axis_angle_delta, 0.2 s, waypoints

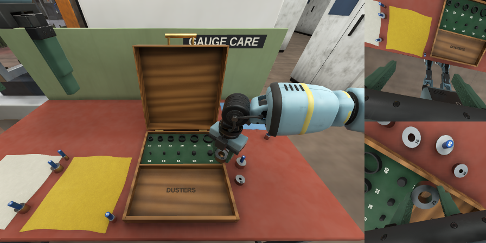R 473 -146 90, 0 0 -100, -71 -71 0, 47. L 365 231 424, 0 0 -100, 0 -100 0, 110. Base. Head 0 41. Camera 175 0 517, 75 0 -66, 0 -100 0

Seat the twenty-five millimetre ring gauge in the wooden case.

right position: 3.6 1.8 -0.4; rotation: 0.32 -0.95 -0.02 0.5; gripper: 3.7
left position: 0.0 0.0 0.0
base: 0.0 0.0 0.0
